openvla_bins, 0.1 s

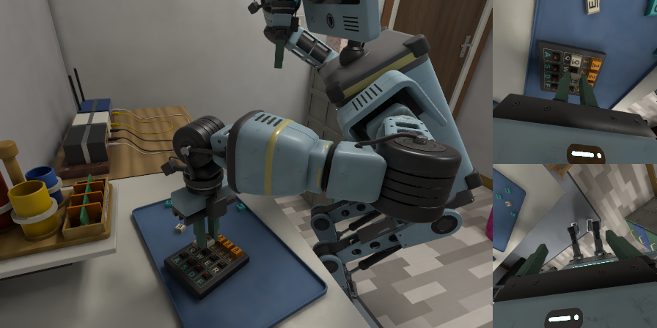R 96 -302 850, -2 88 48, 14 -47 87, 110. L -77 146 576, -2 88 47, 73 -31 61, 18. Base. Camera 467, 2 -88 -48

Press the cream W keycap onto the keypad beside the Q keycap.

128 128 128 128 128 128 255 128 129 129 128 127 128 21 128 128 128
